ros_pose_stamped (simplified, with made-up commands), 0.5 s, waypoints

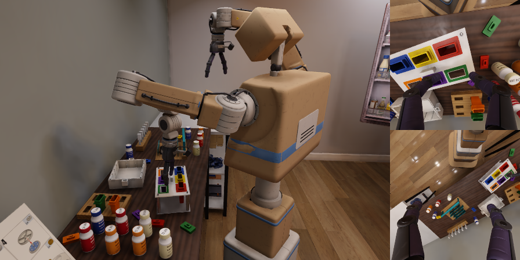R 380 -136 512, 2 0 -100, 0 100 0, 126, tips 0 -74 146, 0 74 147. L 303 271 145, 7 2 -100, -54 84 -2, 55, tips 0 36 146, 0 -36 147. Base. Camera -380 870 683, 63 -70 -35, -75 -67 -1
right_pose: {position: {x: 0.3801, y: -0.1359, z: 0.5125}, orientation: {x: 0.000, y: 1.000, z: 0.002, w: 0.011}}
right_gripper: {position: 0.1261}
right_thumb: {thumb_x: 0.0000, thumb_y: -0.0744, thumb_z: 0.1461}
right_index: {index_x: 0.0000, index_y: 0.0737, index_z: 0.1467}
left_pose: {position: {x: 0.3032, y: 0.2711, z: 0.1454}, orientation: {x: -0.282, y: 0.959, z: 0.001, w: 0.037}}
left_gripper: {position: 0.0555}
left_thumb: {thumb_x: 0.0000, thumb_y: 0.0361, thumb_z: 0.1458}
left_index: {index_x: 0.0000, index_y: -0.0359, index_z: 0.1465}
base: {forward: 0.0000, left: 0.0000, turn_left: 0.000}

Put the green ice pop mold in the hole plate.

right_pose: {position: {x: 0.3800, y: -0.1356, z: 0.5125}, orientation: {x: 0.000, y: 1.000, z: 0.002, w: 0.011}}
right_index: {index_x: 0.0000, index_y: 0.0736, index_z: 0.1468}
left_pose: {position: {x: 0.3774, y: 0.3648, z: 0.1535}, orientation: {x: 0.014, y: 1.000, z: -0.007, w: 0.025}}
left_gripper: {position: 0.0564}
left_thumb: {thumb_x: 0.0000, thumb_y: 0.0364, thumb_z: 0.1458}
left_index: {index_x: 0.0000, index_y: -0.0362, index_z: 0.1465}
base: {forward: -0.0001, left: 0.0000, turn_left: 0.000}
